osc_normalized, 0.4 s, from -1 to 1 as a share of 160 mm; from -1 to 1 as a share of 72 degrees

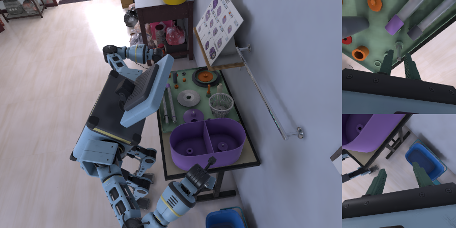R 524 -257 967, 12 35 -93, 95 -32 0, 60. L 167 558 811, -1 0 -100, -66 -76 0, 26. Base. Camera 511 -683 1959, -15 62 -77, 99 14 -7

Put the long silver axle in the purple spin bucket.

[0.000, 0.000, 0.000, 0.000, 0.000, 0.000, -0.09, 0.000, 0.001, -0.047, 0.000, 0.000, 0.000, 0.54, 0.000, 0.000, 0.000]
